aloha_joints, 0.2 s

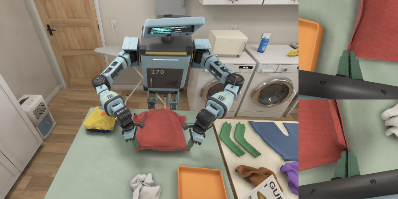R joints 92 32 -79 75 81 -67 -51, 617 -153 70, 20 31 -93, 98 1 21, 3. L joints 101 31 -94 75 91 -60 -49, 615 140 72, 19 -31 -93, -98 0 -20, 2. Torso joints 465. Base. Camera 1199 -29 869, -78 -6 -62, -7 100 -1
[1.768, 0.539, -1.647, 1.317, 1.584, -1.040, -0.848, 0.02, 1.605, 0.554, -1.376, 1.314, 1.421, -1.177, -0.894, 0.03, 0.465, 0.000, 0.000, 0.000]

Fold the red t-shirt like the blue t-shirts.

[1.735, 0.465, -1.661, 1.180, 1.544, -0.987, -0.903, 0.00, 1.584, 0.481, -1.385, 1.168, 1.378, -1.118, -0.970, 0.04, 0.465, 0.000, 0.000, 0.000]
